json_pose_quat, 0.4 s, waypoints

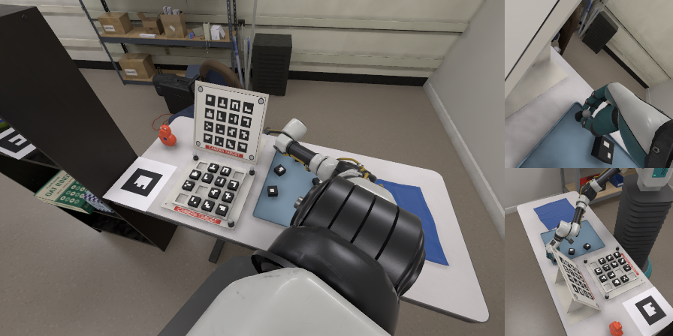R 359 -684 42, 0 0 -100, 57 -82 0, 12, tips 15 34 124, 24 61 125, 6 60 125, -10 40 65, -21 39 58. Base. Head -50 51. Camera 42 -65 732, 40 -48 -78, -77 -64 0
{"arm": {"position": [0.359, -0.684, 0.042], "rotation": [0.002, -0.954, -0.299, 0.002], "gripper": 0.012, "thumb": [0.015, 0.034, 0.124], "index": [0.024, 0.061, 0.125], "middle": [0.006, 0.060, 0.125], "ring": [-0.010, 0.040, 0.065], "little": [-0.021, 0.039, 0.058]}, "base": [0.000, 0.000, 0.000], "head": [-0.874, 0.891]}

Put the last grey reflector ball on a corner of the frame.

{"arm": {"position": [0.360, -0.685, 0.088], "gripper": 0.000, "thumb": [0.016, 0.045, 0.121], "index": [0.023, 0.055, 0.123], "middle": [0.006, 0.054, 0.123], "ring": [-0.010, 0.040, 0.060], "little": [-0.020, 0.040, 0.055]}}
